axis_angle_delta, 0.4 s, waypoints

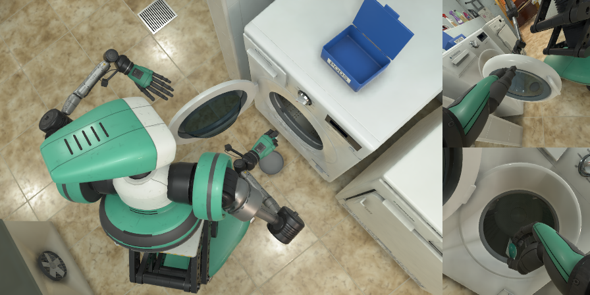R 401 -333 449, 41 -33 -85, 69 -50 53, 33, tips 15 21 124, 24 70 125, 6 70 125, -10 41 59, -22 41 53. L 524 173 604, -8 -20 -98, 37 91 -21, 30, tips 55 -104 74, 27 -143 97, 4 -154 102, -17 -145 97, -40 -123 85. Camera 42 -378 1904, 20 17 -97, 13 -98 -15

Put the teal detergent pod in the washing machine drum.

right position: 0.2 0.0 -3.5; rotation: 0.21 -0.97 -0.08 0.5; gripper: 1.9; thumb: 0.0 0.5 -0.1; index: 0.0 -0.2 0.0; middle: 0.0 -0.3 -0.1; ring: 0.0 0.0 0.0; little: 0.0 0.0 0.0
left position: 0.0 0.0 -3.4; rotation: -0.39 -0.90 -0.18 0.1; gripper: 2.9; thumb: 0.1 -0.1 0.0; middle: 0.0 0.0 0.0; little: 0.0 0.0 0.1
